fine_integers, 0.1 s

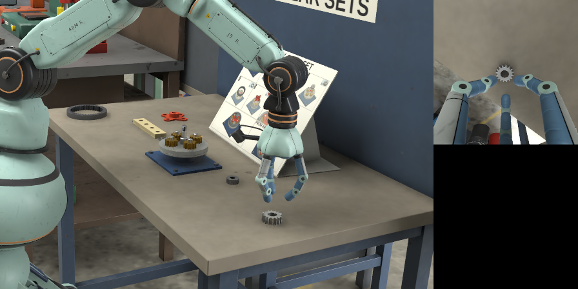R 366 -462 66, 0 0 -100, 96 28 0, 35, tips 0 -26 147, 22 12 147, -22 13 146. Base. Camera -443 -1565 619, 49 82 -32, 87 -50 5
36613,-46203,6611,18793,25164,15,3517,0,-2600,14688,2191,1234,14670,-2205,1303,14628,0,0,0

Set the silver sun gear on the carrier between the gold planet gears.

36457,-46078,5611,19873,24320,14,5368,0,-3478,14685,3013,1789,14670,-3027,1758,14628,2,-4,0
